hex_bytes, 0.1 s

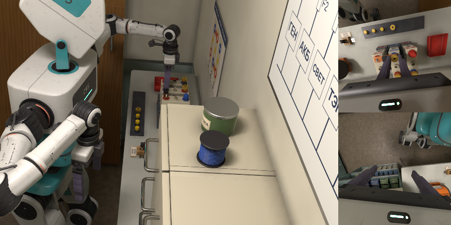R -158 965 938, 0 100 0, 23 0 97, 128. L 87 1066 1693, 0 100 0, -1 0 100, 26. Base. Camera 1253, 5 59 81, 100 -9 0

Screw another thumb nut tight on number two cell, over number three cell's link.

8008008008008008000007FC7FE801800802AD0D79800800800
